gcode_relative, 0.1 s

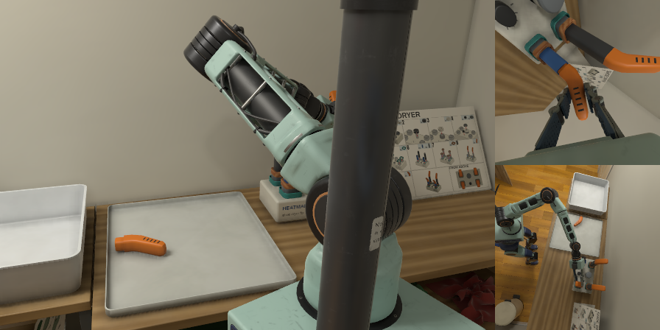R 500 -507 252, 6 -88 -47, 79 -25 57, 31. Base. Camera -317 415 608, 77 -52 -35, -56 -83 1

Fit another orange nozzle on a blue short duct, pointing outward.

G91 G1 X0.1 Y-0.2 Z-2.7 A0.0 B0.0 C0.0 S0.1
